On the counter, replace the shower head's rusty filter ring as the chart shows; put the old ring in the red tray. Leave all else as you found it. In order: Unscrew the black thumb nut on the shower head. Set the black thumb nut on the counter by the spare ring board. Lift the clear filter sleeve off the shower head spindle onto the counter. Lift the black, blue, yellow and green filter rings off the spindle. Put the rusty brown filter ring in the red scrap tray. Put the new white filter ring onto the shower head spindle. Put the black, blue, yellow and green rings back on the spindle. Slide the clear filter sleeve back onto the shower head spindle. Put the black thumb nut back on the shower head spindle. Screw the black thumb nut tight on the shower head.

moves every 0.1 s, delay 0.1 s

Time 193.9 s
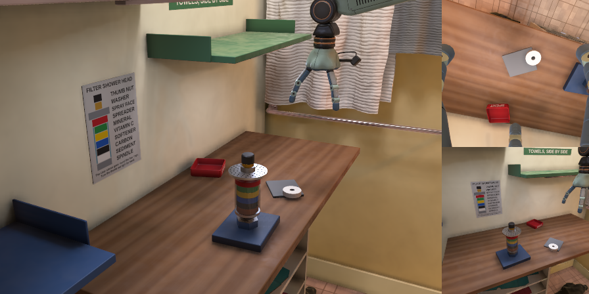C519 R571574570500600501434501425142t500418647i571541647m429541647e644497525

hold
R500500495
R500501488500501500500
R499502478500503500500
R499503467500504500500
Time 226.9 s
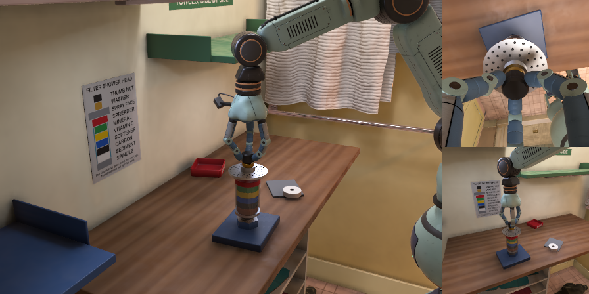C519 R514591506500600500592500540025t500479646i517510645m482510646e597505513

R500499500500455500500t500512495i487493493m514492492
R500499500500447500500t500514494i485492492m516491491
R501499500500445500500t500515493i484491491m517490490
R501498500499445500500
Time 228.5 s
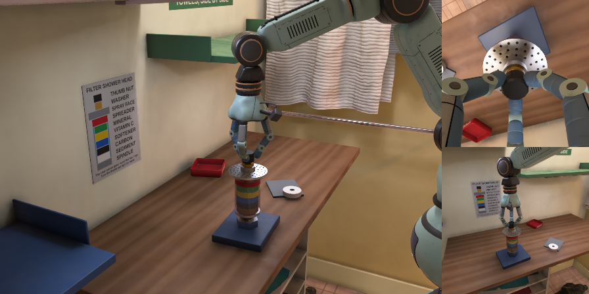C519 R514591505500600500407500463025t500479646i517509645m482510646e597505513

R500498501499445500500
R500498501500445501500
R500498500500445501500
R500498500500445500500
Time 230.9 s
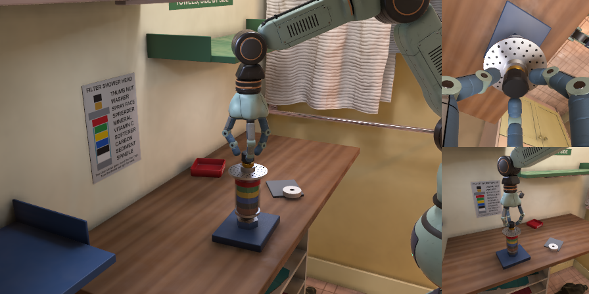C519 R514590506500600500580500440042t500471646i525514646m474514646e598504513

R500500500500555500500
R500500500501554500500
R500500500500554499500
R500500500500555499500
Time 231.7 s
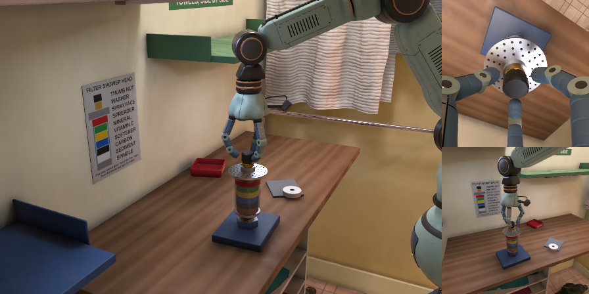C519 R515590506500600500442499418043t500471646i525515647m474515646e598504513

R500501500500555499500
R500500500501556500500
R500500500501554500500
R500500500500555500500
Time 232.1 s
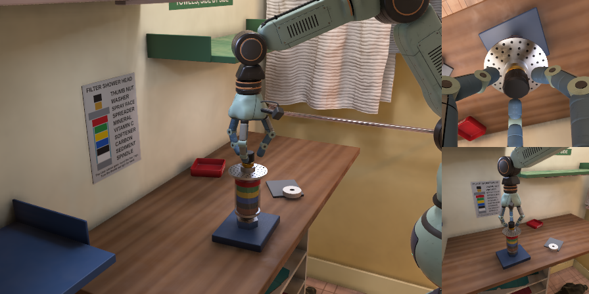C519 R515590506500600500400500496043t500471646i525515647m474515646e598504513

R499500500500555500500
R500500500500555500500
R500500500500554500500
R500500500500555500500
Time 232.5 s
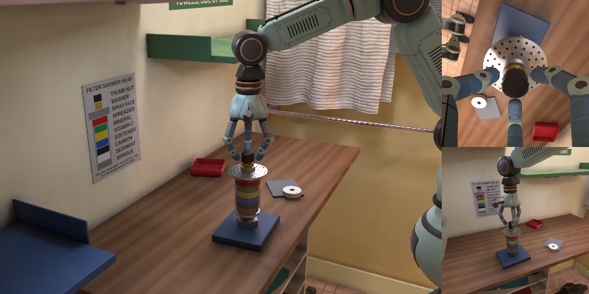C519 R515591506500600500429500571043t500471646i525515647m474515646e598504513

R500500500500554500500
R500500500500555500500
R500500500500555500500
R500500500500555500500
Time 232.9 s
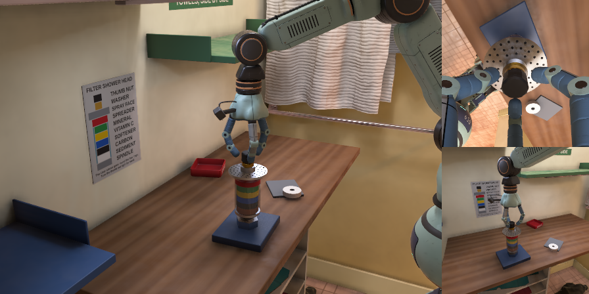C519 R514591506499600500503500600043t500471646i525515647m474515646e598504513

R500500500500555500500
R500500500500554499500
R500500500500554499500
R500500500501552500500
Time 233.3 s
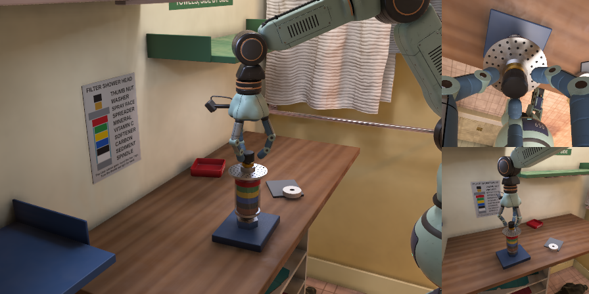C519 R515591506500600500575500566043t500471646i525515647m474515646e597505513

R500500500501532500500
R500500500500512500500
hold
hold
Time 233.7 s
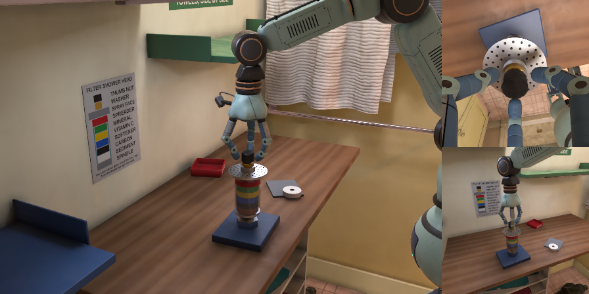C519 R514591506500600500595500532043t500471646i525515647m474515646e598505513

hold
hold
hold
R500501500
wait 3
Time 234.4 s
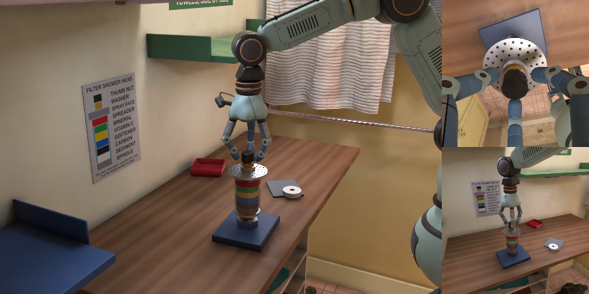C519 R514591506500600500595500532043t500471646i525515647m474515646e598505513

R500500500500499500500t500511500i490494500m510495500
R500500500500498500500
R500500500500497500500t500503500i498499499m502499500
R501500500500497500500t500504498i494496497m506497497
R501500500500495500500t500510495i487492493m513492493
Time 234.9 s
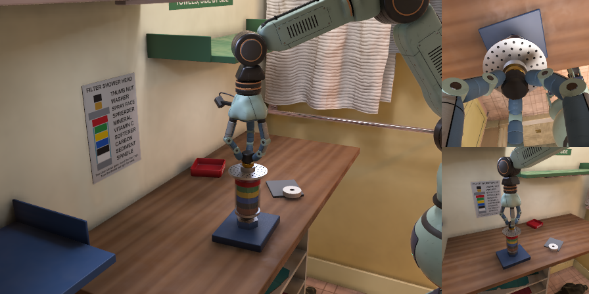C519 R514591506500600500594500535030t500477647i519512647m480512647e598504513

R500500500500489500500t500516492i480488489m519489489
R500499500500472500500i482489490m518490491
R500499499500455500500t500515493m517490491
R500499499500447500500
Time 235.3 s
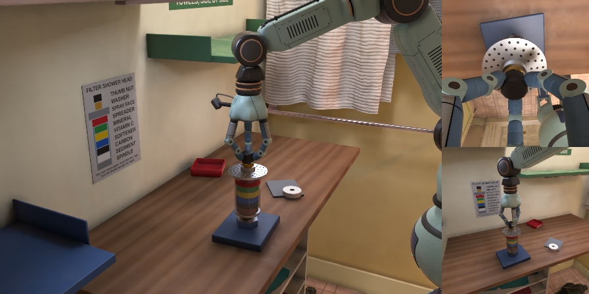C519 R514591506500600501579500561025t500479646i517510645m482510645e597505513

R500499500499445500500
R500499500499446500500
R501499499499446501500
R501499499500446501500
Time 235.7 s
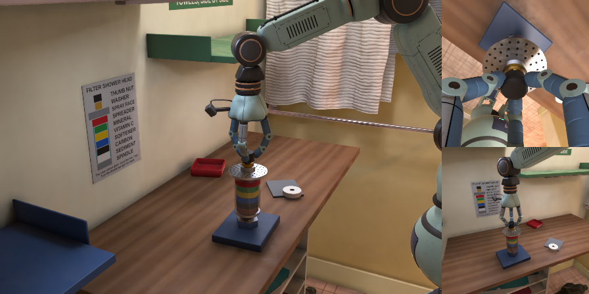C519 R514591506500600500509500600025t500479646i517510645m482510645e598504513

R501499500500445500500
R501498500500445500500
R501498500500445500500
R501498500500445500500
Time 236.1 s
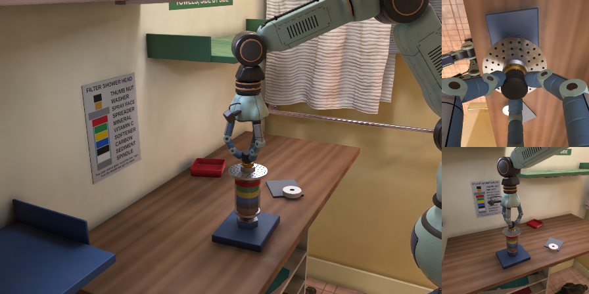C519 R514591506499600500434499575025t500479646i517511646m482510645e598504513

R501498500499446500500i483488490m516489491
R501498500499446500500
R501498501500445500500
R501498501500444500500
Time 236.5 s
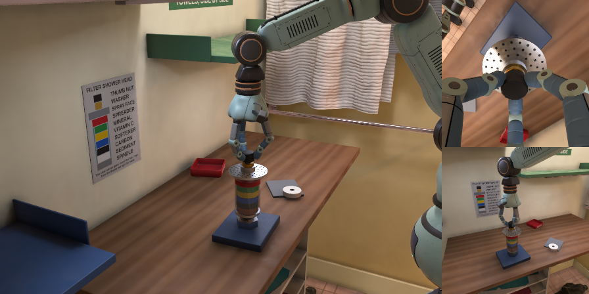C519 R514591505500600500400500503025t500479646i517510646m482510645e598504513

R501498501500446500500
R501498501500445500500
R501498501500445500500
R501498501500446500500
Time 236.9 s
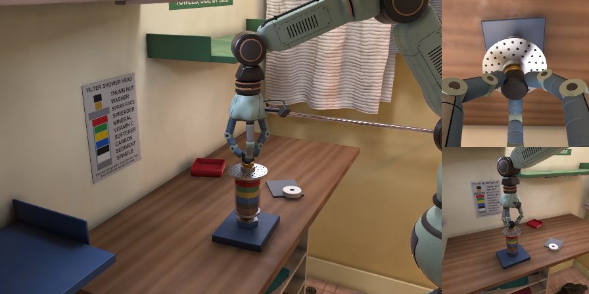C519 R514591505500600500429500429025t500479646i517510646m482510645e597505513

R501498501500445501500i484487490
R500499501500446501500
R500500501500446500500
R500500501500446500500
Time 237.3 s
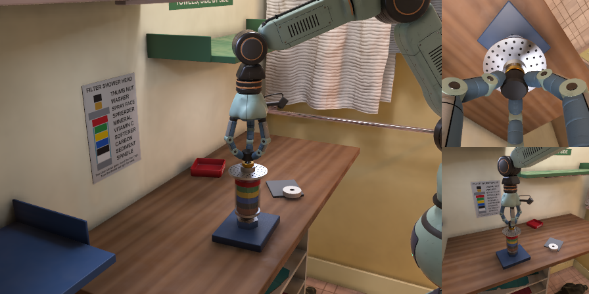C519 R515590505499600500493500400025t500479646i517510646m482510645e598504513

R500500501500445500500
R500500500500446500500
R500500500500445500500
R500500500500445501500
